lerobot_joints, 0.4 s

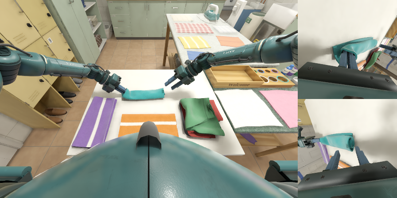R joints 101 28 -140 72 -7 44 163, 548 -122 899, 0 66 -75, 15 -75 -65, 48. L joints 93 29 -138 67 -5 46 165, 542 138 851, -1 -69 -73, 3 -73 69, 4. Torso joints 416. Base. Head 0 52. Camera 105 0 1337, 62 0 -78, 0 -100 0
{"right_j1.pos": 101.2, "right_j2.pos": 28.3, "right_j3.pos": -139.8, "right_j4.pos": 72.1, "right_j5.pos": -7.3, "right_j6.pos": 44.3, "right_j7.pos": 163.5, "right_grip.pos": 44, "left_j1.pos": 93.0, "left_j2.pos": 29.3, "left_j3.pos": -138.1, "left_j4.pos": 66.6, "left_j5.pos": -4.5, "left_j6.pos": 45.9, "left_j7.pos": 165.4, "left_grip.pos": 4, "t1.pos": 415.8, "forward.pos": 0.0, "left.pos": 0.0, "turn_left.pos": 0.0, "pan.pos": -0.1, "tilt.pos": 51.6}

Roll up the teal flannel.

{"right_j1.pos": 106.0, "right_j2.pos": 27.5, "right_j3.pos": -141.0, "right_j4.pos": 76.3, "right_j5.pos": -14.3, "right_j6.pos": 41.9, "right_j7.pos": 156.6, "right_grip.pos": 93, "left_j1.pos": 93.0, "left_j2.pos": 29.3, "left_j3.pos": -138.2, "left_j4.pos": 66.6, "left_j5.pos": -4.6, "left_j6.pos": 45.9, "left_j7.pos": 165.5, "left_grip.pos": 1, "t1.pos": 415.8, "forward.pos": -0.1, "left.pos": 0.0, "turn_left.pos": 0.0, "pan.pos": -0.1, "tilt.pos": 51.6}
